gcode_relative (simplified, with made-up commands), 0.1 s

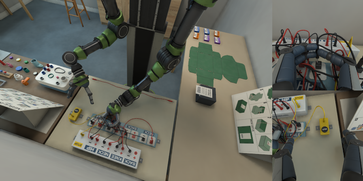R 406 -259 117, 59 2 -80, 0 -100 -2, 126, tips 0 -75 145, 12 74 147, -12 74 147. L 507 -45 69, 100 8 -2, 7 -99 -7, 0, tips 0 8 127, 12 -9 131, -12 -9 131. Base. Camera 664 124 810, -52 -10 -85, -28 96 6

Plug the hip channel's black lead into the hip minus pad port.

G4 P0
